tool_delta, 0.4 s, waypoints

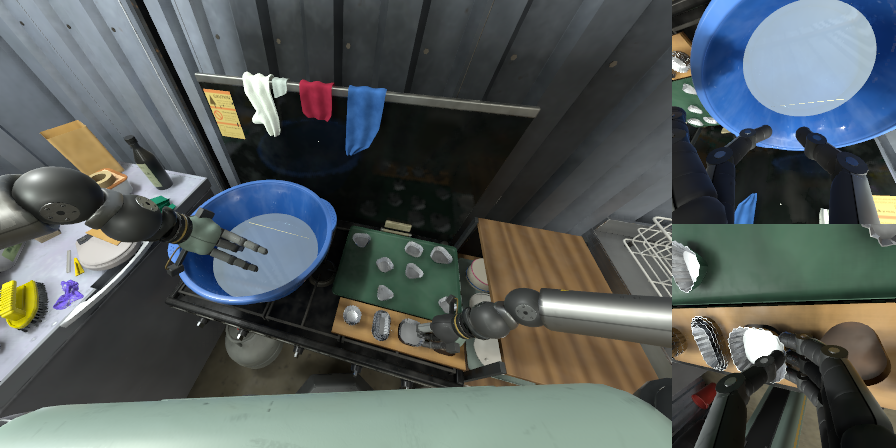R 268 742 176, -33 94 8, 91 34 -24, 0, tips 0 -8 144, 23 4 146, 0 7 146, -23 3 146. L -266 473 336, 26 87 42, -84 -1 54, 27, tips 0 23 145, 23 -102 129, 0 -21 146, -23 -103 129. Base. Head -2 50. Camera 1478, 0 77 64, 100 0 0

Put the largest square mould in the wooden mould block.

R501498501501500500500t500499500i500501500m500501500r500501500 L500500500500500499501t500501500i500500500m500500500r500500500 B500500500
